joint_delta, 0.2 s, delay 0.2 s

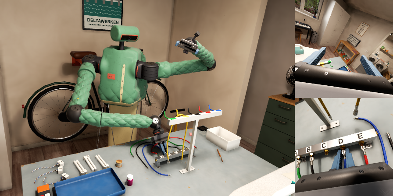R joints 65 -7 -97 96 -151 70 74, 548 457 44, 44 46 -77, 64 -76 -9, 12. L joints 81 122 -43 143 79 -31 -119, 448 501 686, 99 -11 -7, -9 -95 29, 110. Torso joints 709. Camera 1735 473 784, -94 -13 -31, -16 98 8

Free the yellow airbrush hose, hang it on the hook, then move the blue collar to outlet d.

R396583590509567237529495 L501503497498506504494500 T499
